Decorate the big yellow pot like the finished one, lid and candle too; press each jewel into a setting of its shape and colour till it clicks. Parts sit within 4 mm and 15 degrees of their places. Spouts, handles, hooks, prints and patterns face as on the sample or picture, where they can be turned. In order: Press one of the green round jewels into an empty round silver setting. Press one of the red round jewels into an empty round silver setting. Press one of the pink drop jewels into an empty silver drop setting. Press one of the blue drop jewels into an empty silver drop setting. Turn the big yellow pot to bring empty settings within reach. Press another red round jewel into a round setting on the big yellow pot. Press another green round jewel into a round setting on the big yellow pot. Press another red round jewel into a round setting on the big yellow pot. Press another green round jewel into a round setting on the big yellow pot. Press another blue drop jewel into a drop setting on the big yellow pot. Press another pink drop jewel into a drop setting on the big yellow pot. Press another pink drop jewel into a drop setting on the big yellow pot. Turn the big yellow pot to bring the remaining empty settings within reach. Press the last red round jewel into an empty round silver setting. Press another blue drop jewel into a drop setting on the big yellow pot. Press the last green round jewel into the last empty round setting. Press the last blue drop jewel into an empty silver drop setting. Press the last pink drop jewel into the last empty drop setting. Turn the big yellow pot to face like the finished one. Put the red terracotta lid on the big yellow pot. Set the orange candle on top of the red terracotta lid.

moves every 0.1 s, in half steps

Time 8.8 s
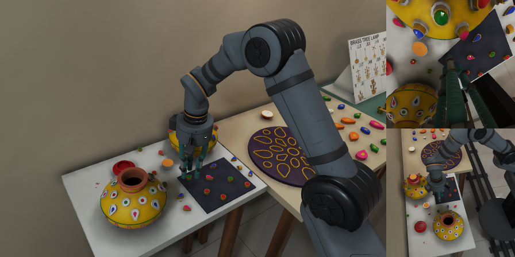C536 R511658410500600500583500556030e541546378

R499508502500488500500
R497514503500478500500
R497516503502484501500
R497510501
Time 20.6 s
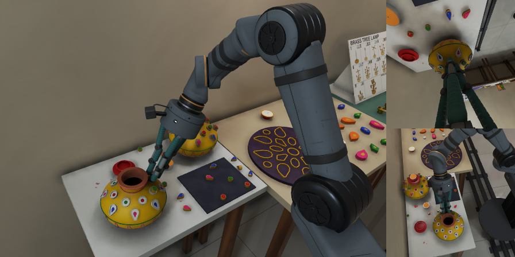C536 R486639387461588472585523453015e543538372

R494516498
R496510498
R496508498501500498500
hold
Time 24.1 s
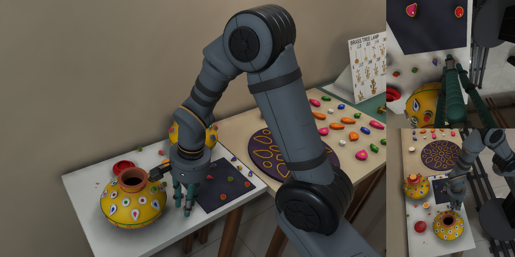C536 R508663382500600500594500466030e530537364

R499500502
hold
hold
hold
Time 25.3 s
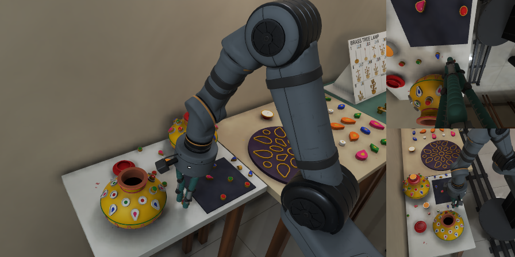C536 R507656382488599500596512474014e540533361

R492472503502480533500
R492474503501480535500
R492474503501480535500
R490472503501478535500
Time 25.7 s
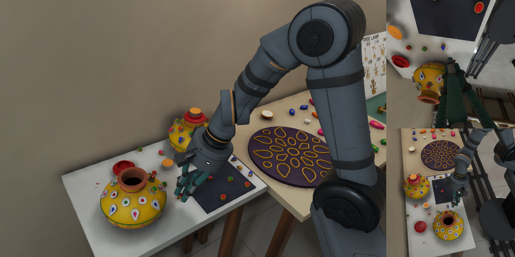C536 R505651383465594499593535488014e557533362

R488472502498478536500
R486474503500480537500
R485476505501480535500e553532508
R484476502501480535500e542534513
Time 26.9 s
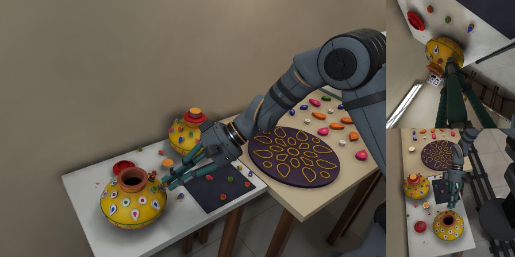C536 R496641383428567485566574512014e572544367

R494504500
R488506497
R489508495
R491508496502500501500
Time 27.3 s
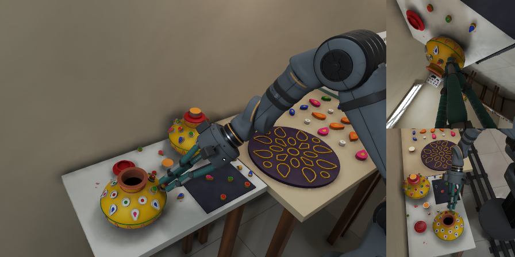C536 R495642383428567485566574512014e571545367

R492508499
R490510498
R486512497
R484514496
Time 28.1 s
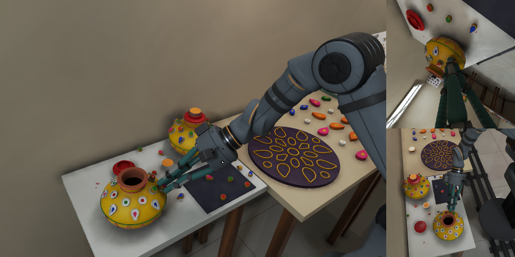C536 R494643383427567486566574513014e570546367

hold
R494506498
hold
hold
R496504498499498497517
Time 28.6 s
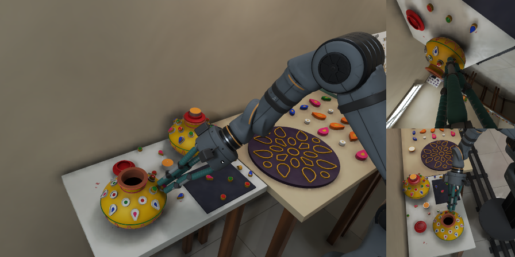C536 R494643383427567486566574513014e570546367

R498502499
R498500499
R504496502
R520490510
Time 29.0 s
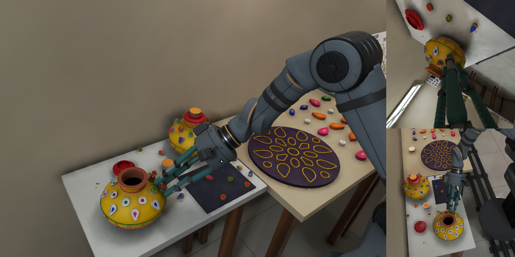C536 R493643383428568485566574513030e570546368

R536486519503494497500
R547490532508484490500
R552496543513476484500
R553504550516474481500
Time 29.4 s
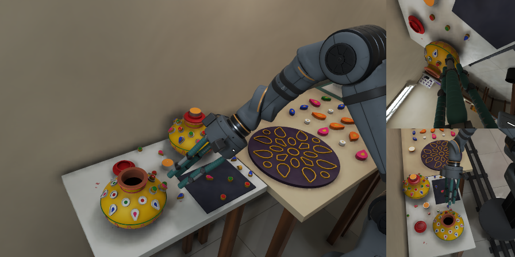C536 R503641389434573482569568524031e574543370

R554508552516472481500
R553510551517472479500
R553512551517472479500
R550512553517472479500
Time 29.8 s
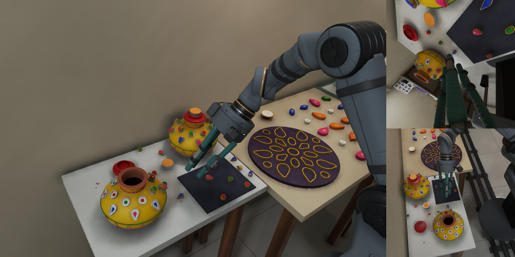C536 R514643400449584480570554546031e574543376

R551512551516474481500
R551514551516474481500
R551516551517472479500
R548516552517472479500
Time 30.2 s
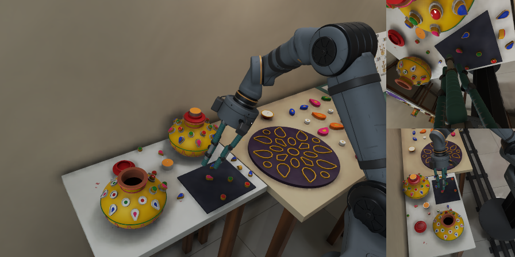C536 R526646411466592482565537566031e573545381

R548516552517472479500
R551516551517472479500
R551516551516472481500
R549518550516472481500
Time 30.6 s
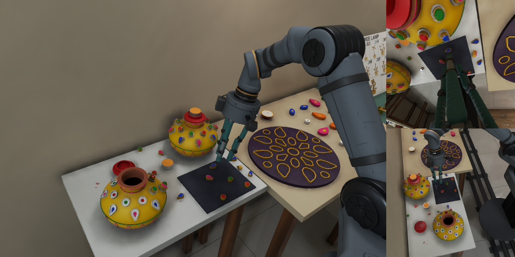C536 R536649422483598488554520582031e571548385

R547520549519472480500
R546524547518474482500
R543528543516476483500
R532530532510484487500
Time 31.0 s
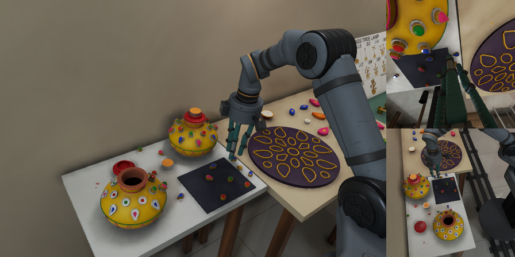C536 R545653431496600497540505591031e569551388

R518528518
R507516509503498499500
hold
hold
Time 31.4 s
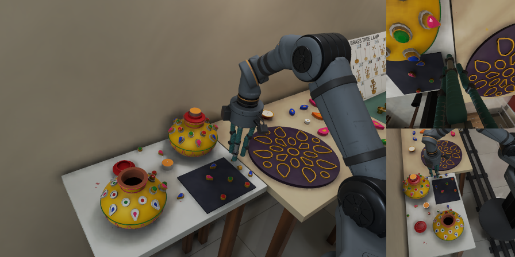C536 R549658435500600500535500594031e569553389

hold
R499502502500486500492
R501504503500470500500
R500506504500464500500
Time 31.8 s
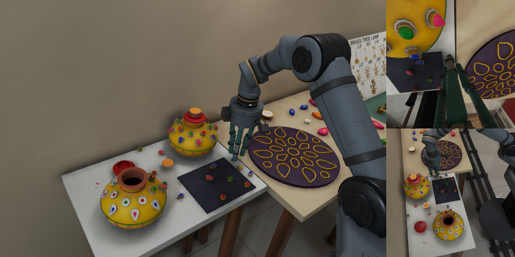C536 R549658435500600500525500597027e569553390

R500506504500464500500
R500508504500464500500e504512502
R498510504500466500500
R499516502500480500500
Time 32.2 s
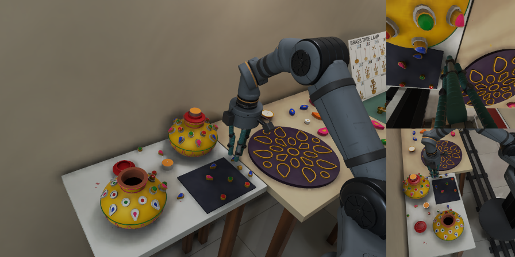C536 R549660436500600500498500600023e569556390

R499520502
R500516500
hold
hold
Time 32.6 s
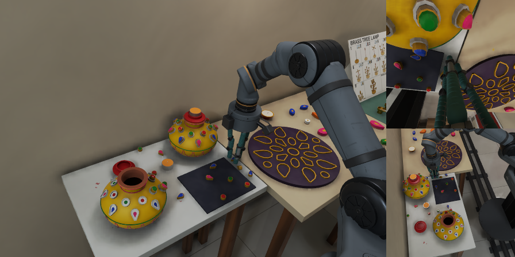C536 R549663436500600500496500600023e569557391

hold
R500500500500500500477
hold
R502500501
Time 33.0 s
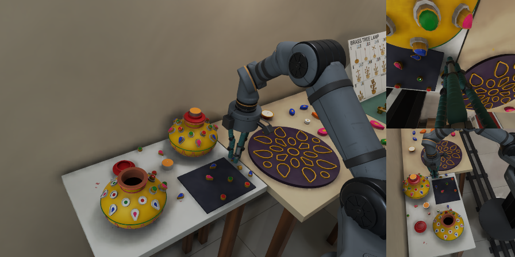C536 R549663436500600500496500600015e569557391

hold
hold
hold
R497498497
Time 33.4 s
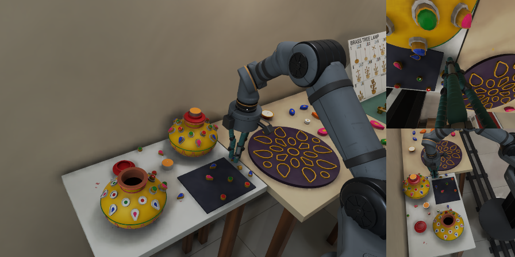C536 R549663437500600500496500600014e569557391

R488486487503498499500
R478474474
R464464455505496493500
R453460440510492487500
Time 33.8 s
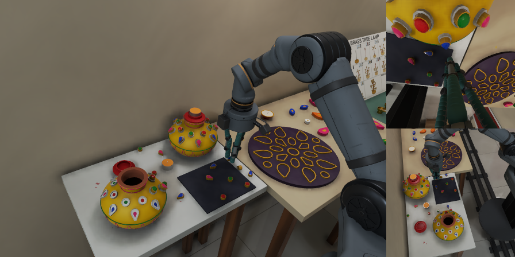C536 R543657429503600504493496600014e567552386

R445460428513490484500
R443460423515490484500
R444462421513490484500
R442464420513490484500
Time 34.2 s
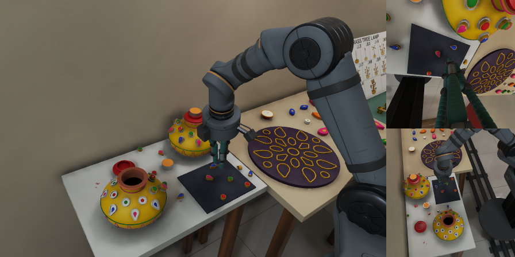C536 R531648413514598516484486598014e557542370

R439466421514490482500
R439468421514490482500
R436472422513490484500e449496445
R436474422513490484500
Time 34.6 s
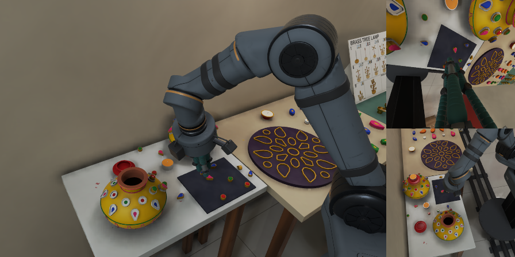C536 R518641396524593528474478594014e546539357

R435476422515490484500
R429476424516488483500
R428480428516488483500
R427484430515490484500
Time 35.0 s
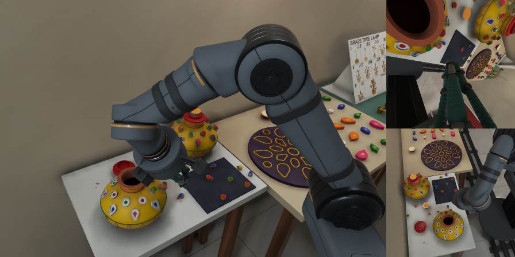C536 R503636380532585541463471588014e531540346

R425488431515490484500
R419492433516490483500
R415496438516490483500
R412502445515488484500
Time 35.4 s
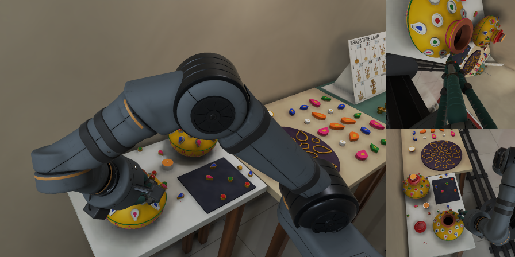C536 R485635365538576553453466582014e510547333

R410510455515488484500
R411516464514490486500e405568446
R418520478510492491500
R432522492
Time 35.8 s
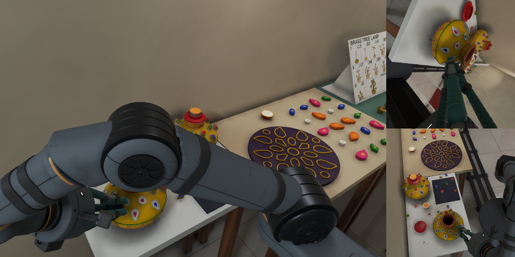C536 R467638358542567562445464576014e490560322

R449522503
R465518507
R483512506
hold
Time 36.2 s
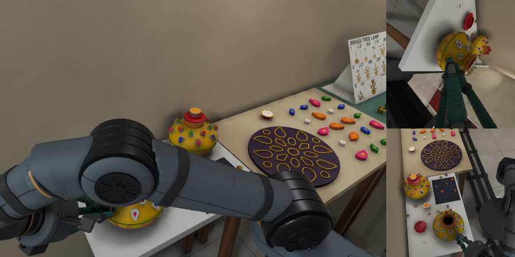C536 R461641359541567562445464575014e483566321

R501500503
hold
hold
hold
R503504503500498500500
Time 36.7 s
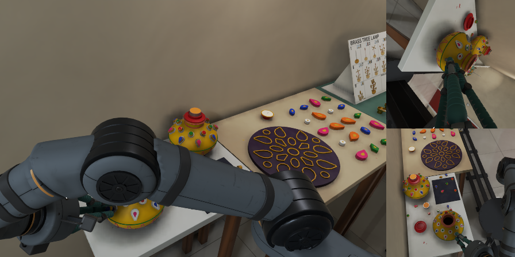C536 R461641359541567562445464575014e483566321

R506508507
R505510509500498500500
R505508509
R505508509
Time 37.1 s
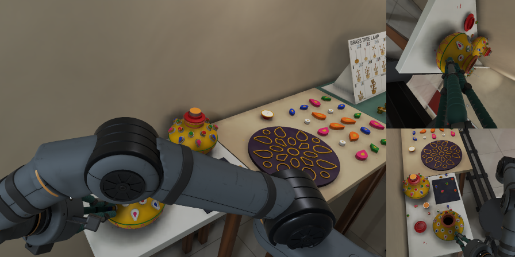C536 R462643361540567562444464575014e484566322

R507510509
R508512512
R509516515
hold
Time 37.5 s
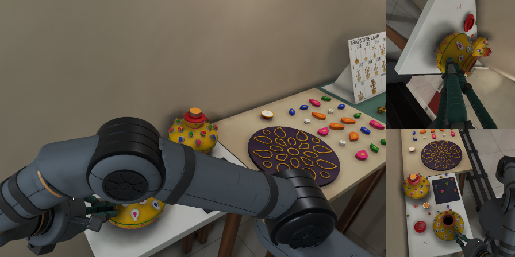C536 R462643361539567563444463574014e485566322

hold
R506512511
R504506506
R502506505
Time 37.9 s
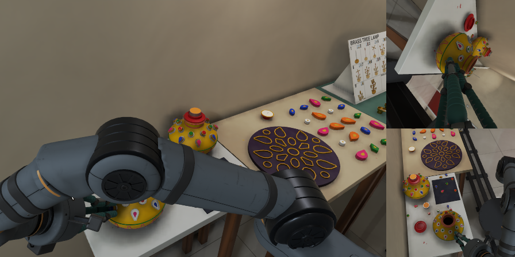C536 R462643361539567563444463574014e485566322

hold
R504506506
hold
R504506506498500499516
R503504503
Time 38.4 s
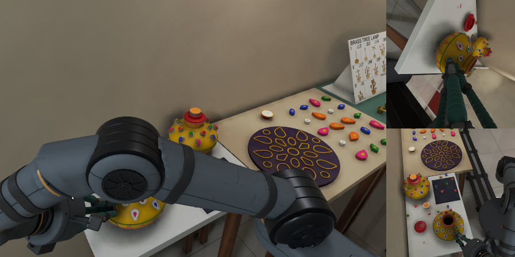C536 R462643361539567563444464574014e485566322

R501500503
R500500500
R498498499
R497494497
